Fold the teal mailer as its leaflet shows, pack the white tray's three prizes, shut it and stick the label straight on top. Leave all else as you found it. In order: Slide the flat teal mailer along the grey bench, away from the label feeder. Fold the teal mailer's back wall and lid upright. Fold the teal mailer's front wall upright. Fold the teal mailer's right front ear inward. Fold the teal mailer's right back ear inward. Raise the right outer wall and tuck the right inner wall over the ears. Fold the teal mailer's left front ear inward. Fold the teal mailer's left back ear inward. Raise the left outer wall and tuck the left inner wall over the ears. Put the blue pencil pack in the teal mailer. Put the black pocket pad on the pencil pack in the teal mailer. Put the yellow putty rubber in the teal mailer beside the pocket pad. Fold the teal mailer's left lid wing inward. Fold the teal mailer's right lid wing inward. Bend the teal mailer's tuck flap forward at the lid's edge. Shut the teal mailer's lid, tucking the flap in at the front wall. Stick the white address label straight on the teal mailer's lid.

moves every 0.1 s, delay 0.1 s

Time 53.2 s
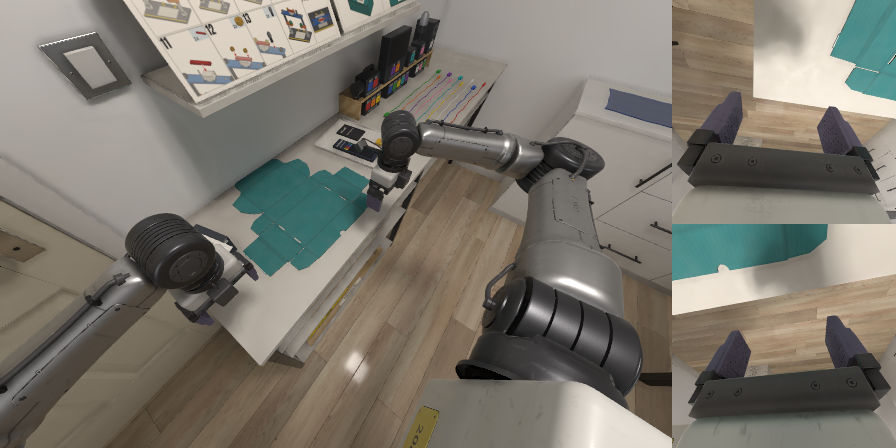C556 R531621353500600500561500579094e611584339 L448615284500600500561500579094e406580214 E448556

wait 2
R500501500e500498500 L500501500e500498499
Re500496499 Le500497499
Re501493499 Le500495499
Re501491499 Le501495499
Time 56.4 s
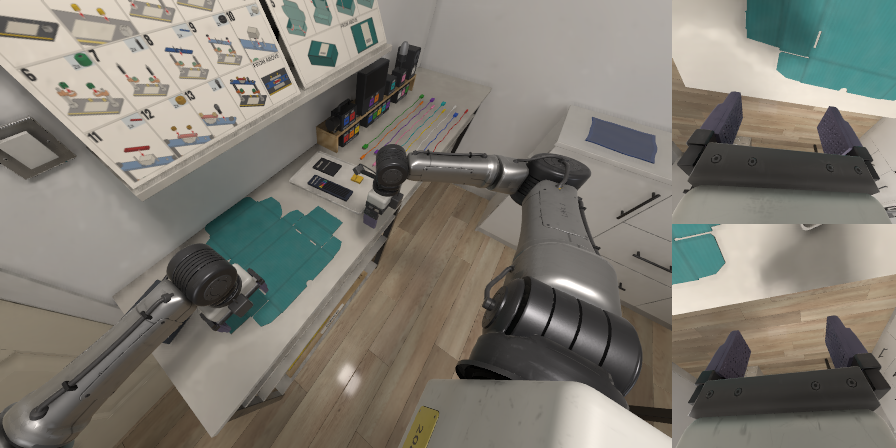C556 R531640353500600500561500579094e611592337 L448634284500600500561500579094e407591213 E448556

B500431500
B500435500
B500441500
B500448500
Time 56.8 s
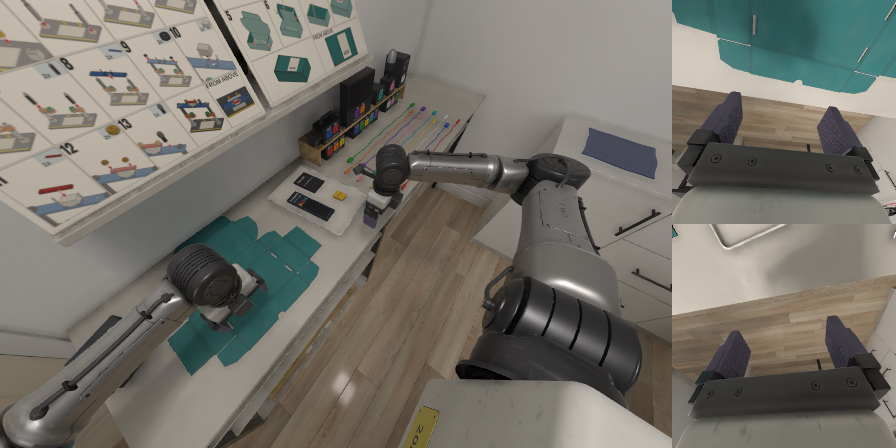C555 R531640353500600500561500579094e611592337 L448634284500600500561500579094e406591213 E448556

B500456500
B500465500
B500476500
B500486500
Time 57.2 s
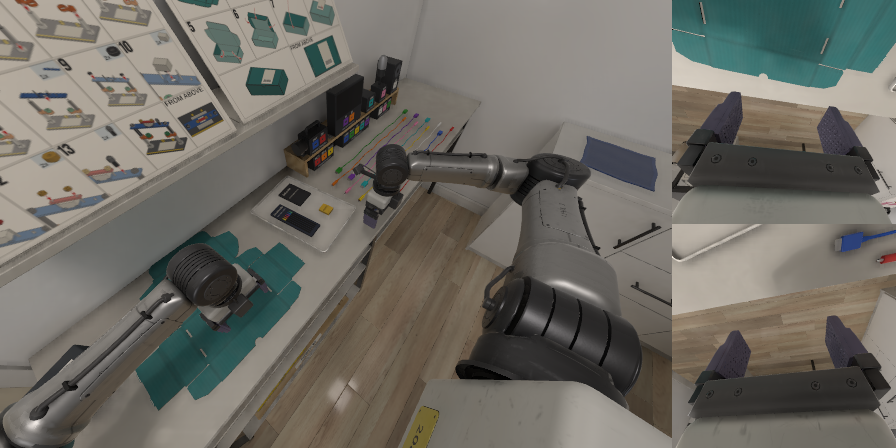C555 R531640353500600500561500579094e611592337 L448634284500600500561500579094e406591213 E448556

hold
hold
hold
hold
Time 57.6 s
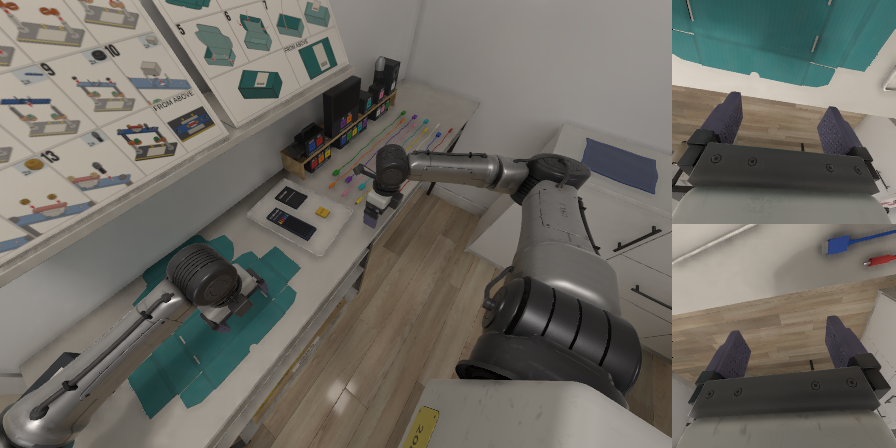C556 R531640353500600500561500579094e611592337 L448634284500600500561500579094e407591213 E448556

hold
E501500
E516499
E545498
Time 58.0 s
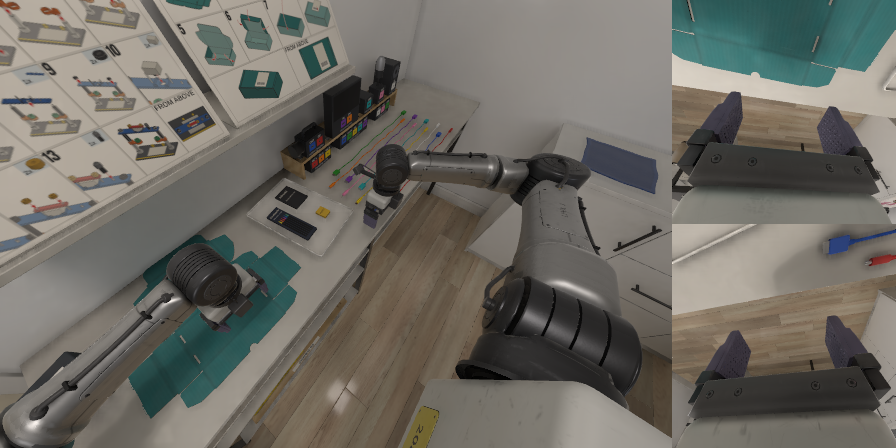C556 R531640353500600500561500579094e611592337 L448634284500600500561500579094e406591213 E448556

E580497
E607495
E618495
E609495
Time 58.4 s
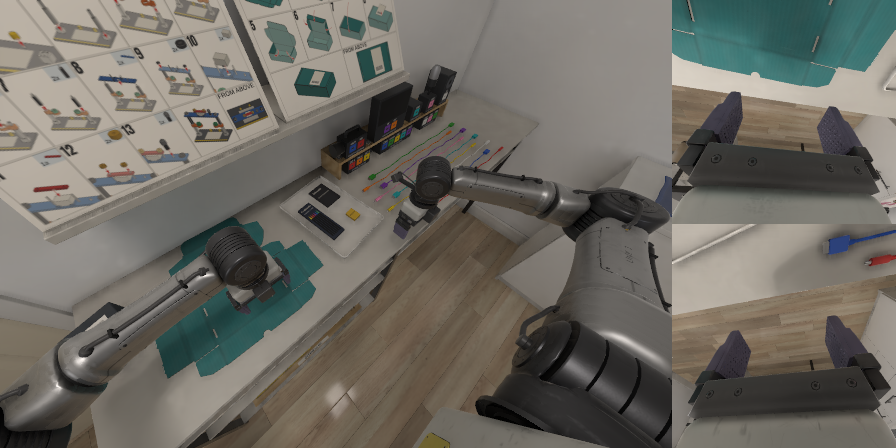C555 R560640341500600500579500561094e634592306 L462634295500600500579500562094e404591237 E463555

E581497
hold
hold
hold
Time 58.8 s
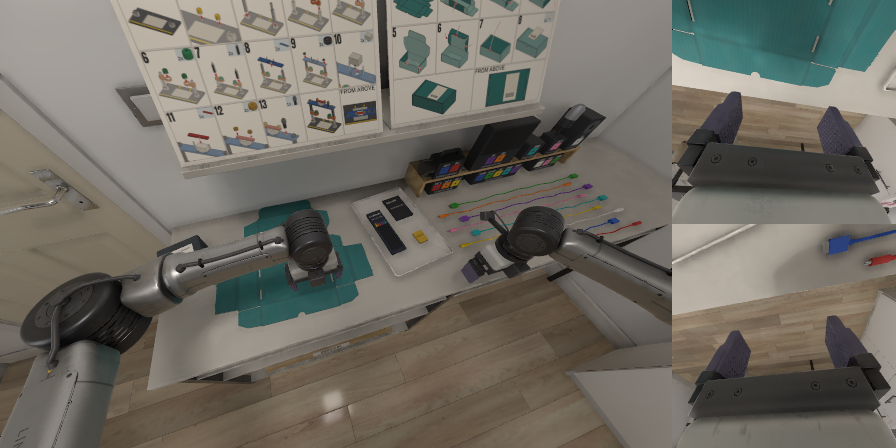C554 R596641310500600500596500527094e652592250 L488635304500600500596500527094e413591272 E485554

hold
hold
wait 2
R493502505500497500460e495512507 L496509503500500500466
R485503510501493500460 L492517506500501500500
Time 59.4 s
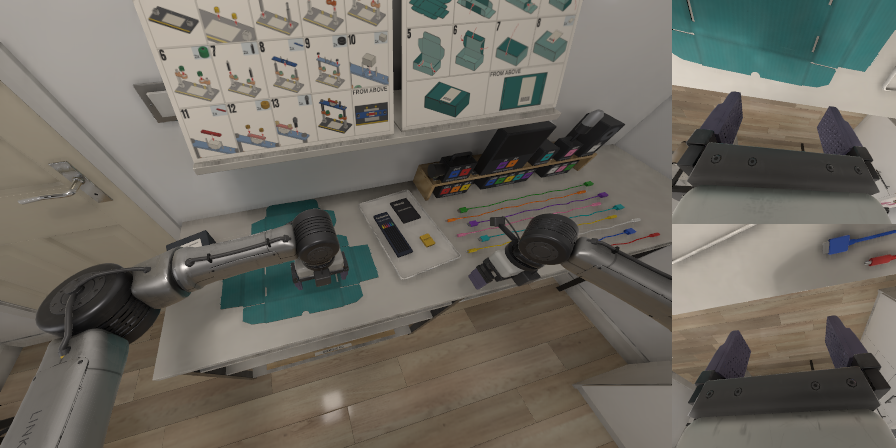C554 R598641308500600500597500525094e652592246 L490635304500600500597500525094e414591274 E486554

R479503513501491500460 L488522508
R479503513501491499500 L489521508
R475504516501489499460 L487528511500501500500
R467506522501484499460e472533532 L483538514500502500500
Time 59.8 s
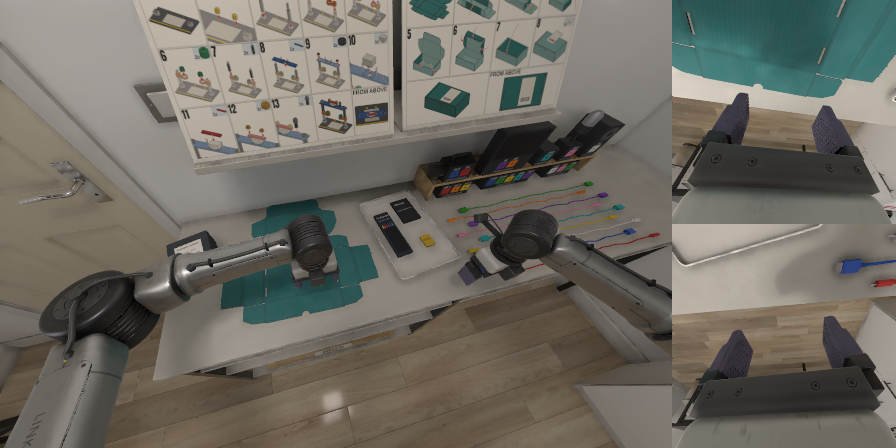C554 R591642312501600501594499535084e647604252 L486643307500600500597500524074e412595273 E486554

R458507527501481500460e468526539 L479545517
R455507529502480500460e467516541 L478546517500501500500
R455507529502480499460e468508539 L483540513
R457507529502480499460e466507537 L491532507501501500500
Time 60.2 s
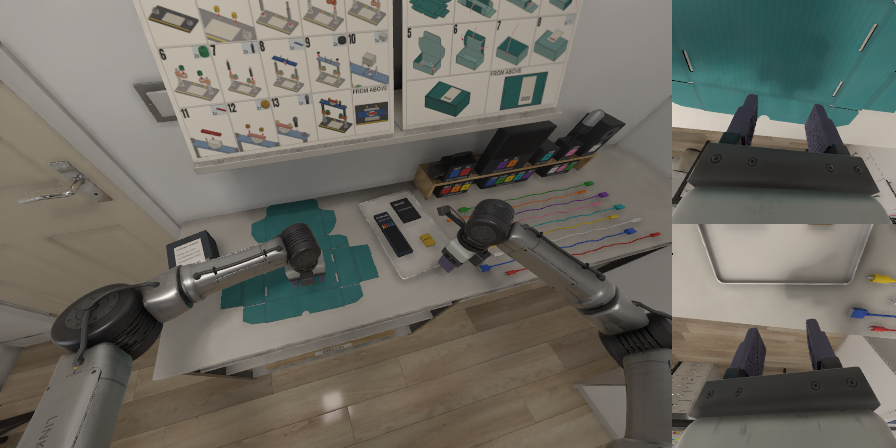C554 R576644322501600503582498557048e634614267 L478659314500600500598500522060e411603270 E486554

R456507529502480499461 L496525503501501500500
R456508529502480500500 L499521502
R456508528502480500500 L500515501
R456509528502480499500 L500507500
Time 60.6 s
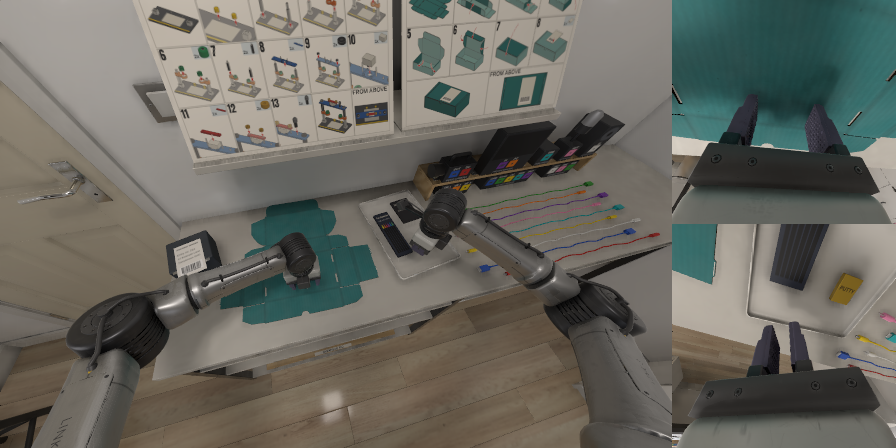C554 R557648334501600505562495578012e619619281 L476671316500600500598500521060e411608268 E486554

R456511529502481499500
R456513529502481499500
R455515528502481500500
R455516528502482500500
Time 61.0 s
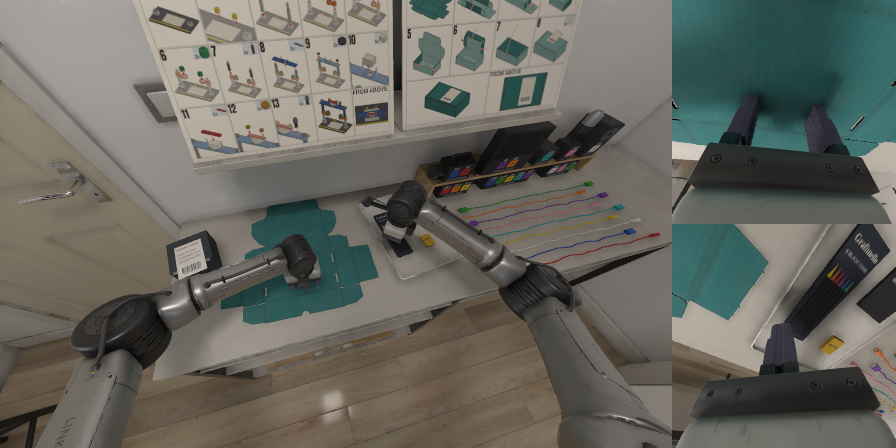C554 R539652346501600508538493592000e601621292 L476672316500600500598500521060e412609268 E486554

R455518528502483499500
R455519529502483499500
R454519529502482500500
R454519529502482500500
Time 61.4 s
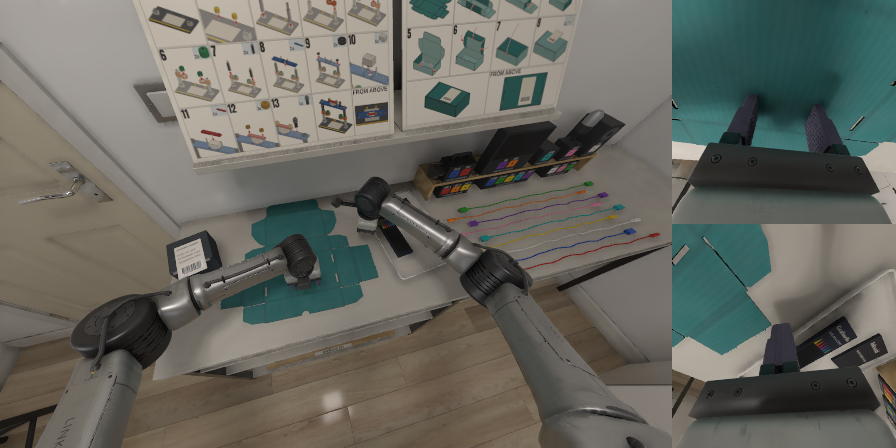C554 R520659357500600510514490599000e581620299 L476672316500600500598500521060e412609268 E486554

R455519528502483500500
R457519527502484500500
R465516522502487500500
R480509512501493500500
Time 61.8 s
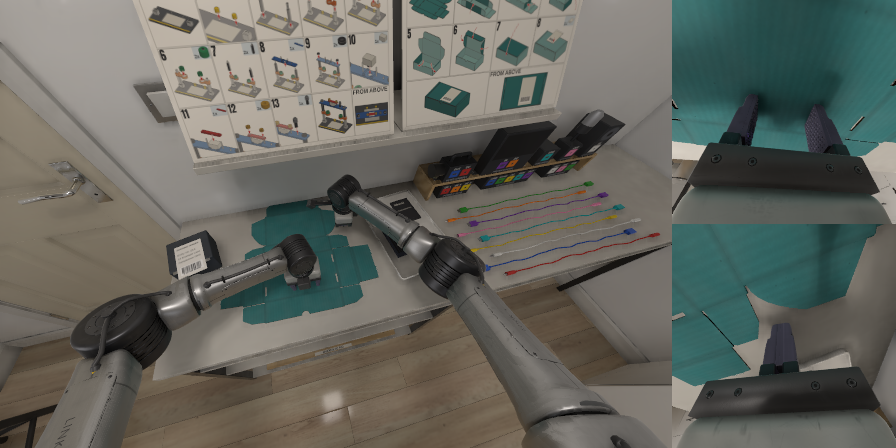C554 R501667369497599511489489599000e557616303 L476672316500600500598500521060e412609268 E486554

hold
R502501500500500500500
hold
hold
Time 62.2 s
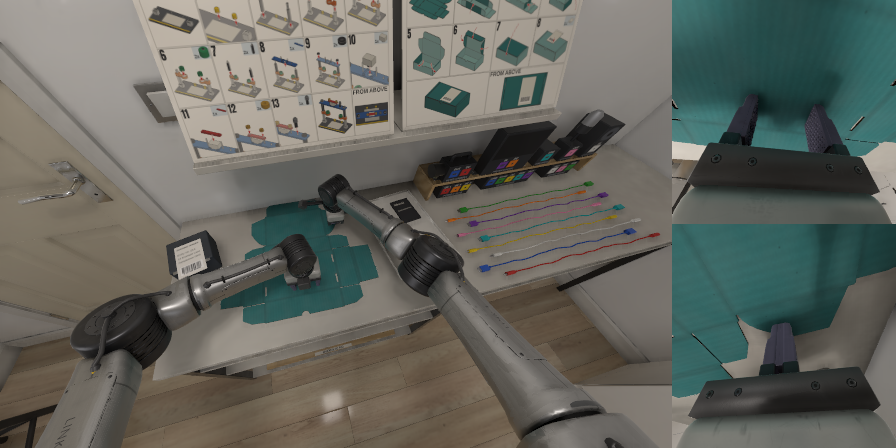C554 R496669372497599512482488598000e548613303 L476672316500600500598500521060e411609268 E486554

R502501500 L500507499
L500511498
L502511494
R501500499 L504512489
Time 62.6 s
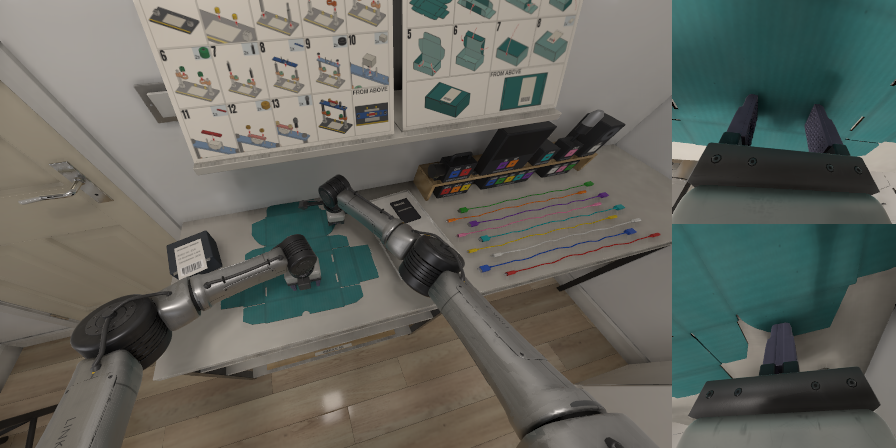C554 R496669372497599512482488598000e549614303 L476672316500600500598500521060e412609268 E486554

L506512484
L507512479
L508512477e498504497
L507512477
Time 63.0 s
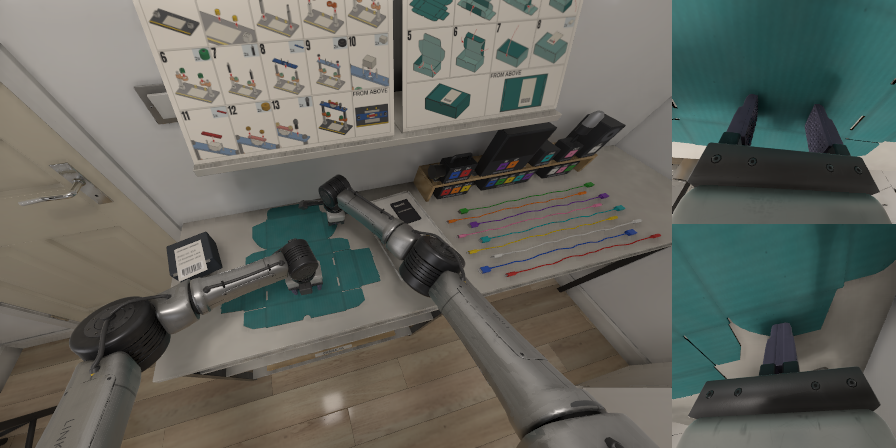C554 R496669372497599512482488598000e549614302 L477672312500600501598500521060e411610267 E486554

L507512477
L507512477
L507512477
L507512478
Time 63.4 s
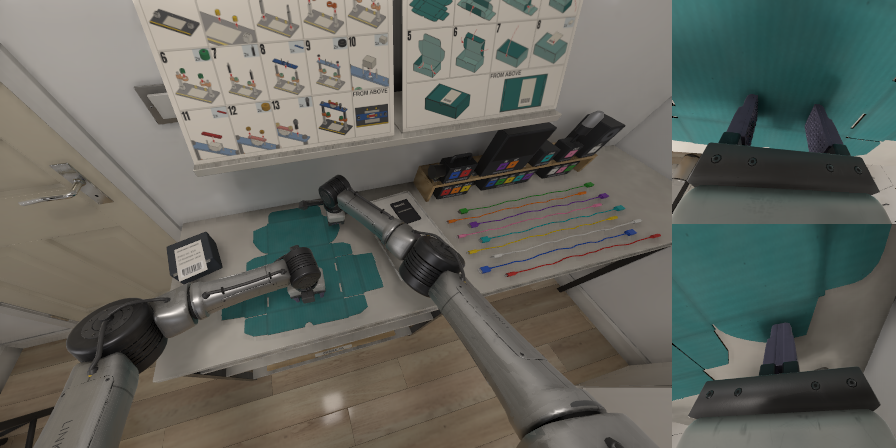C554 R496669372497599512482488598000e549614302 L479672307500600501598500521060e410610266 E486554

L507512478
L507512477
L507512477
L507512477
